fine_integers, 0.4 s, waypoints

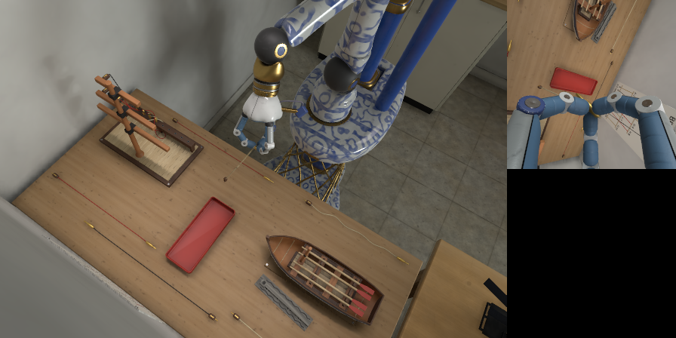R 474 -47 394, 44 21 -87, 90 -12 42, 7, tips 0 -12 131, 9 4 131, -11 5 131. Base. Camera 884 164 1152, -42 -22 -88, -55 83 6
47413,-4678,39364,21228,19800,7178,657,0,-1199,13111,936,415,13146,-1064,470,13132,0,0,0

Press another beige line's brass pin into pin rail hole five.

45211,550,39076,15592,24010,7908,0,0,-1227,13162,238,297,12655,-377,437,12735,0,0,-1
